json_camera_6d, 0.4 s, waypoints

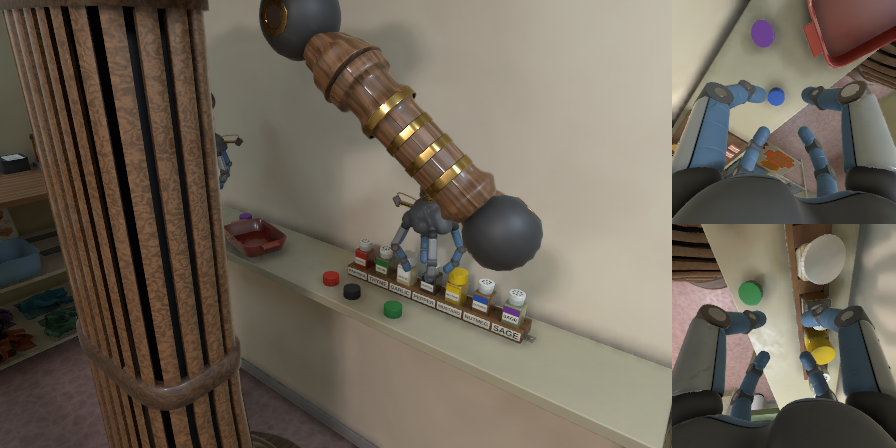R 227 105 1144, 1 92 39, 100 3 -8, 78, tips 0 -47 179, 46 -1 178, 1 50 179, -48 1 179. L -446 -151 1638, 0 92 39, 77 25 -59, 75, tips 0 47 179, 47 0 179, 0 -47 179, -47 0 179. Base. Camera 1531, 1 -92 -39
{"right": {"position": [0.227, 0.105, 1.144], "rotation": [0.085, -0.385, 0.919, 0.996, 0.027, -0.081], "gripper": 0.078, "thumb": [0.000, -0.047, 0.179], "index": [0.046, -0.001, 0.178], "middle": [0.001, 0.050, 0.179], "ring": [-0.048, 0.001, 0.179]}, "left": {"position": [-0.446, -0.151, 1.638], "rotation": [0.639, -0.298, 0.709, 0.769, 0.249, -0.589], "gripper": 0.075, "thumb": [0.000, 0.047, 0.179], "index": [0.047, 0.000, 0.179], "middle": [0.000, -0.047, 0.179], "ring": [-0.047, 0.000, 0.179]}, "base": [0.000, 0.000, 0.000]}

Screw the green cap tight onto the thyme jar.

{"right": {"position": [0.148, 0.168, 1.159], "rotation": [-0.326, -0.367, 0.871, 0.945, -0.125, 0.301], "gripper": 0.076, "thumb": [0.000, -0.047, 0.178], "index": [0.047, 0.000, 0.178], "middle": [0.000, 0.048, 0.179], "ring": [-0.047, 0.001, 0.179]}, "left": {"position": [-0.446, -0.151, 1.638], "rotation": [0.639, -0.298, 0.709, 0.769, 0.249, -0.589], "gripper": 0.075, "thumb": [0.000, 0.047, 0.179], "index": [0.047, 0.000, 0.179], "middle": [0.000, -0.047, 0.179], "ring": [-0.047, 0.000, 0.179]}, "base": [0.000, 0.000, 0.000]}
